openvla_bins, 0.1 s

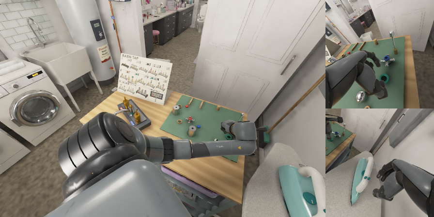R 525 302 316, 0 71 71, 69 -51 51, 34, tips 17 21 123, 26 72 125, 6 72 125, -15 72 121. L 381 144 734, 24 68 69, 15 68 -72, 27, tips 18 -16 108, 27 -76 109, 6 -44 75, -13 -40 66. Base. Head 54 45. Camera 1546, 0 -71 -71

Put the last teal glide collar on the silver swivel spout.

128 128 128 128 128 128 92 128 128 128 128 128 128 128 128 128 128 128 128 128 130 130 128 128 128 68 128 126 128 128 130 128 128 128 128 128 128 128 128 128 128 128 128
